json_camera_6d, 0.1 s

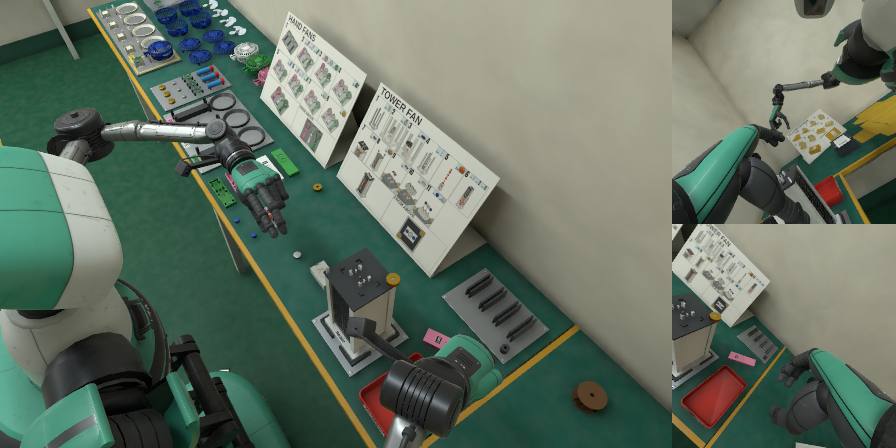R 156 220 648, 4 61 79, 73 -56 40, 33, tips 15 23 124, 23 71 125, 6 71 125, -10 40 66, -22 39 59. L -124 8 867, 41 89 18, -35 -3 94, 96, tips 15 12 123, 24 -106 124, 6 -106 125, -10 -40 66, -21 -39 60. Base. Camera 985, -4 -61 -79
{"right": {"position": [0.156, 0.220, 0.648], "rotation": [-0.687, -0.557, 0.467, 0.726, -0.561, 0.398], "gripper": 0.033, "thumb": [0.015, 0.023, 0.124], "index": [0.023, 0.071, 0.125], "middle": [0.006, 0.071, 0.125], "ring": [-0.010, 0.040, 0.066], "little": [-0.022, 0.039, 0.059]}, "left": {"position": [-0.124, 0.008, 0.867], "rotation": [-0.841, 0.450, -0.299, -0.350, -0.031, 0.936], "gripper": 0.096, "thumb": [0.015, 0.012, 0.123], "index": [0.024, -0.106, 0.124], "middle": [0.006, -0.106, 0.125], "ring": [-0.010, -0.040, 0.066], "little": [-0.021, -0.039, 0.060]}, "base": [0.000, 0.000, 0.000]}

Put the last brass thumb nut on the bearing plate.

{"right": {"position": [0.156, 0.220, 0.648], "rotation": [-0.687, -0.557, 0.466, 0.726, -0.561, 0.398], "gripper": 0.033, "thumb": [0.015, 0.023, 0.124], "index": [0.023, 0.071, 0.125], "middle": [0.006, 0.071, 0.125], "ring": [-0.010, 0.041, 0.065], "little": [-0.021, 0.039, 0.059]}, "left": {"position": [-0.121, 0.003, 0.879], "rotation": [-0.832, 0.456, -0.316, -0.372, -0.038, 0.927], "gripper": 0.093, "thumb": [0.015, 0.003, 0.124], "index": [0.024, -0.099, 0.125], "middle": [0.006, -0.101, 0.125], "ring": [-0.010, -0.040, 0.067], "little": [-0.021, -0.039, 0.060]}, "base": [0.000, 0.000, 0.000]}
